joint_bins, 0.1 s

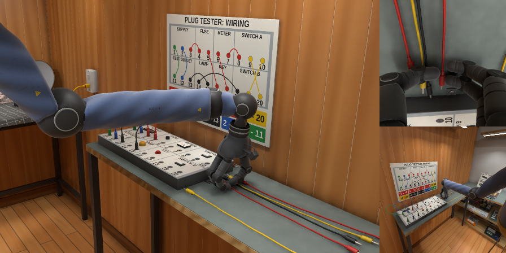R joints 35 -2 1 57 44 -97 132, 902 -237 5, -7 13 -99, -99 -8 6, 9, tips 0 -16 158, 15 16 160, -15 15 160. Torso joints 929. Base. Camera 244 -1148 546, 47 83 -30, 87 -49 1

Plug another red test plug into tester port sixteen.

128 128 128 128 128 128 128 18 128 128 128 128 128 128 128 128 128 128 128 128 128
